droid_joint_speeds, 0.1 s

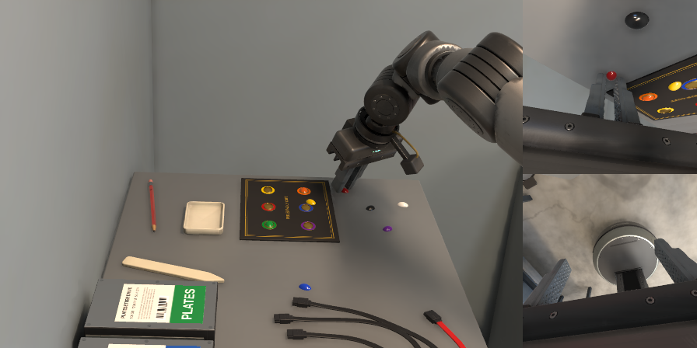R joints 143 -11 -130 98 -32 45 -156, 456 34 64, 0 0 -100, 0 -100 0, 110. L joints -50 133 18 62 -48 19 149, 609 704 15, 33 31 -89, -68 73 0, 13. Torso joints 527. Camera -678 673 629, 90 12 -43, 15 -99 4

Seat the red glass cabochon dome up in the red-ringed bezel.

[0.00, 0.00, 0.00, 0.01, 0.00, 0.00, 0.00, 0.00, 0.04, 0.01, -0.01, 0.00, -0.03, 0.02, -0.02, 0.89, 0.000]
